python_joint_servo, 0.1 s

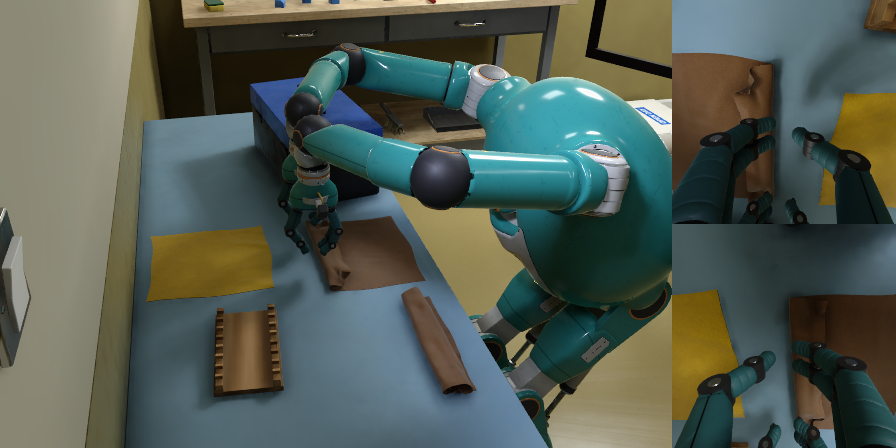R joints 124 51 -80 90 99 -89 -113, 549 -71 60, 2 0 -100, -100 1 -2, 17, tips 0 -18 146, 12 16 147, -12 16 147. L joints 131 47 -89 87 -75 83 66, 551 47 60, 2 0 -100, 100 -1 2, 17, tips 0 18 145, 12 -17 146, -12 -17 146. Torso joints 337. Base. Camera 745 1181 788, -18 -84 -51, -98 21 0
right.servo_j([2.161, 0.887, -1.391, 1.577, 1.728, -1.549, -1.964])
right.gripper.move(0.017)
right.move_thumb(0.000, -0.018, 0.146)
right.move_index(0.012, 0.016, 0.147)
right.move_middle(-0.012, 0.016, 0.147)
left.servo_j([2.278, 0.828, -1.553, 1.520, -1.314, 1.446, 1.148])
left.gripper.move(0.017)
left.move_thumb(0.000, 0.018, 0.145)
left.move_index(0.012, -0.017, 0.146)
left.move_middle(-0.012, -0.017, 0.146)
torso.move(0.337)
base.move(0.000, 0.000, 0.000)

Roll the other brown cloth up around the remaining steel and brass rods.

right.servo_j([2.165, 0.908, -1.393, 1.640, 1.701, -1.530, -1.920])
right.gripper.move(0.018)
right.move_index(0.012, 0.017, 0.147)
right.move_middle(-0.012, 0.017, 0.147)
left.servo_j([2.306, 0.850, -1.588, 1.590, -1.329, 1.401, 1.195])
left.gripper.move(0.019)
left.move_index(0.012, -0.018, 0.146)
left.move_middle(-0.012, -0.018, 0.146)
